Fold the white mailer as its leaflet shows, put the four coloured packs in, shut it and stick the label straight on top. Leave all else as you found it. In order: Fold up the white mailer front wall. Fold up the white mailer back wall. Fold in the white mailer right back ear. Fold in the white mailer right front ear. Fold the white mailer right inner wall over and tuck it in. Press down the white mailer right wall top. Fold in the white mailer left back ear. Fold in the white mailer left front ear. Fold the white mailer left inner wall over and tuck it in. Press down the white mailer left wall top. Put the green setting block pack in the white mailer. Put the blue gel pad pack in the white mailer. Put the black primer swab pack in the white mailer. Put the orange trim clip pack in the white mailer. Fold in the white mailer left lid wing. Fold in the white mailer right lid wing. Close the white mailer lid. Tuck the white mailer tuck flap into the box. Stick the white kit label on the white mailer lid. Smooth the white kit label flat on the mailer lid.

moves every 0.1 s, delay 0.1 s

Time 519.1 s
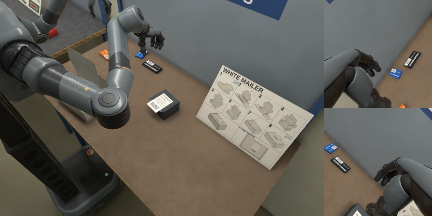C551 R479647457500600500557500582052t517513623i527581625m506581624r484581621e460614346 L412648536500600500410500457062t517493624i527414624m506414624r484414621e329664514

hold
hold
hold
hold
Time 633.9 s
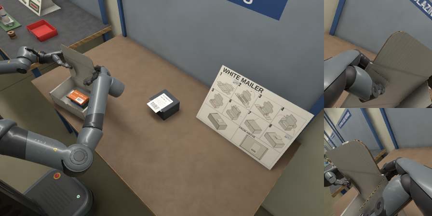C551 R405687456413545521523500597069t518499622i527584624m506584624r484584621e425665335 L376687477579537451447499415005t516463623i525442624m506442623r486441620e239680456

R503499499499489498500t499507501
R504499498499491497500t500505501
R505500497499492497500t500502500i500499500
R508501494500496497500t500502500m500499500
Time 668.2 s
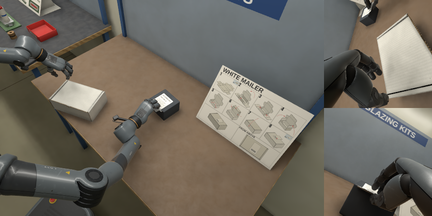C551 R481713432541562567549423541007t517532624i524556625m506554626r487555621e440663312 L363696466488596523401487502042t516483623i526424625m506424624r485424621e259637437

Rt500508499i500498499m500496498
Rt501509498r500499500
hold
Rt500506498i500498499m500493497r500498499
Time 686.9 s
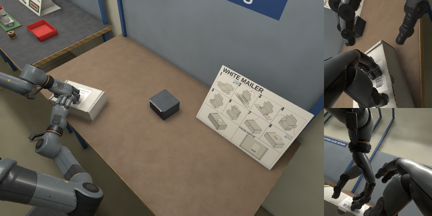C551 R383696417507551586519415549073t517502623i528591625m506591624r483591621e436670304 L375710437490597524401489503041t516483623i526427624m506424624r485424621e268650437

R507493495r500503500 L496488503i501492501
R512486490 L492469506t500502500i501490501m500498500r500497500
R514482487t500497500i500503500m500503500r500503500 L480461512t500506500i501493499m500494500r499494500
R514481485 L465467517t500503500i500500499m500497500r500497500
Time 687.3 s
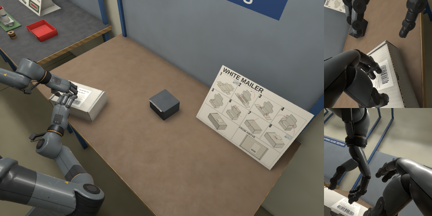C551 R387692415506551586519415549078t517500623i528594625m506594624r483594621e438666301 L373701439489596524401488503047t516484623i527418625m506422625r485422621e266646437

R513481485500500500500t500495500i500504500m500504500r500504500 L457473522t500507500i500498499m500493500r499494500e458470491
R512482487t500498500i500502500m500502500r500502500 L456475524499500500500t500503500i500500501m500497500r500497500e457468487
R509488492t500498500i500502500m500503500r500503500 L456476524t500508500i501494500m500493500r499493500e460469484
R505495497 L457476524t500502500i500499500m500499500r500498500e463470480
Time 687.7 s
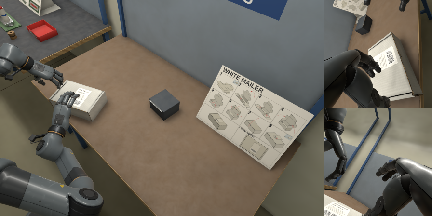C551 R392685409506551586519415549086t517495623i528598625m506598624r483598621e441654294 L355690448489596524401488503058t516490623i527416625m506416625r484416621e250634434

R502498499 L457475524500499500500t501506500i501494500m500494500r499494500e466469477
L460476522t501510500i501490500m500490500r499490500
L474485514t500512500i501488500m500488500r499488500
L491495505t500509500
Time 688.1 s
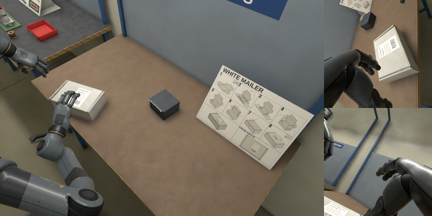C551 R393683408506551586519415549088t516495623i528599625m506599625r483599621e442652293 L337680457489596524401488503077t517499624i528406625m506406625r483406621e235621424

L500500501
hold
hold
hold
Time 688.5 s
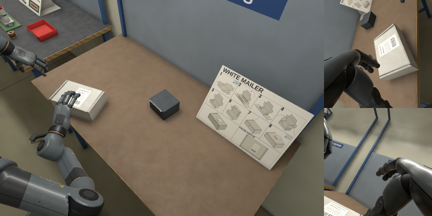C551 R393684408506551586520415549088t516495623i528599625m506599625r483599621e442652293 L337680457488596524401487503089t517506624i528401625m506401625r483401621e233620423

R499499499
R498499498
hold
hold
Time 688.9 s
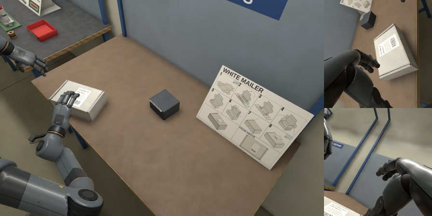C551 R393683408506551586519415549088t516495623i528599625m506599625r483599621e442652292 L337680457488596524401487503089t517506624i528401625m506401625r483401621e233620423

hold
hold
hold
hold
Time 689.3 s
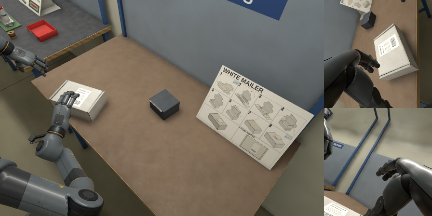C551 R393683408506551586519415549088t516495623i528599625m506599625r483599621e442652292 L337680457488596524401487503089t517506624i528401625m506401625r483401621e233620423

hold
hold
hold
hold
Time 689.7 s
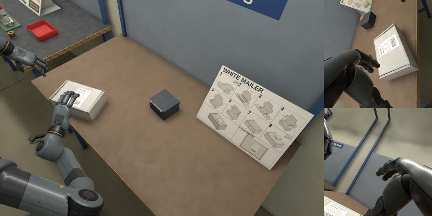C551 R393683408506551586519415549088t516495623i528599625m506599625r483599621e442652292 L337680457488596524401487503089t517506624i528401625m506401625r483401621e233620423

done
